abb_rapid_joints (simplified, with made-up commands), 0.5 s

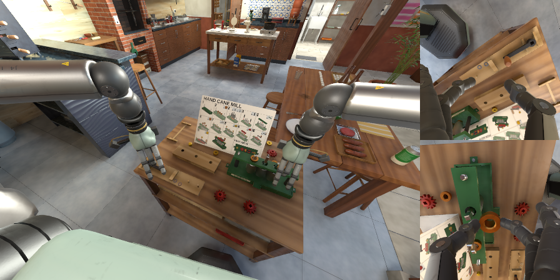R joints 116 39 -117 112 -72 15 -9, 499 -199 199, 1 1 -100, -98 18 0, 29, tips 0 -24 145, 23 78 145, 0 22 146, -23 85 143. L joints 135 61 -128 128 -79 17 12, 415 315 235, 1 0 -100, 77 64 1, 46, tips 0 32 145, 23 -98 133, 0 -31 147, -23 -99 132. Torso joints 749. Base. Camera 133 18 677, 68 15 -72, 22 -98 0
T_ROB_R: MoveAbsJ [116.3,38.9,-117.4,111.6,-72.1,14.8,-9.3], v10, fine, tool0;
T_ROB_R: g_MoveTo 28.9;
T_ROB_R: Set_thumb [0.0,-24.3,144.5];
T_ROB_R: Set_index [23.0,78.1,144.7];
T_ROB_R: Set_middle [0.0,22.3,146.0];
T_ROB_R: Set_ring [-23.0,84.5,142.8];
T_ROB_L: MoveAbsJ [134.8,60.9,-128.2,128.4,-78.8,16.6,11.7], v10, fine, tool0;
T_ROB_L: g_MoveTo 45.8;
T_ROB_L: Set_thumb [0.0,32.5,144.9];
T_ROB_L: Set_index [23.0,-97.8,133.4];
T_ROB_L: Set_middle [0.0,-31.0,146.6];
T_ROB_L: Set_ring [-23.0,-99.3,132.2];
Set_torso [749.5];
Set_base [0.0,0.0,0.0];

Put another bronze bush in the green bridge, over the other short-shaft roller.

T_ROB_R: MoveAbsJ [119.7,33.7,-121.4,101.3,-70.6,21.1,-13.3], v150, fine, tool0;
T_ROB_R: g_MoveTo 13.9;
T_ROB_R: Set_thumb [0.0,-8.7,139.5];
T_ROB_R: Set_index [23.0,78.5,144.6];
T_ROB_R: Set_middle [0.0,-1.5,137.1];
T_ROB_R: Set_ring [-23.0,89.8,139.4];
T_ROB_L: MoveAbsJ [135.0,60.9,-128.1,128.6,-78.9,16.8,11.9], v10, fine, tool0;
T_ROB_L: g_MoveTo 46.6;
T_ROB_L: Set_thumb [0.0,32.8,144.9];
T_ROB_L: Set_index [23.0,-102.4,128.7];
T_ROB_L: Set_middle [0.0,-31.7,146.5];
T_ROB_L: Set_ring [-23.0,-102.2,129.3];
Set_torso [748.5];
Set_base [0.0,0.2,0.0];
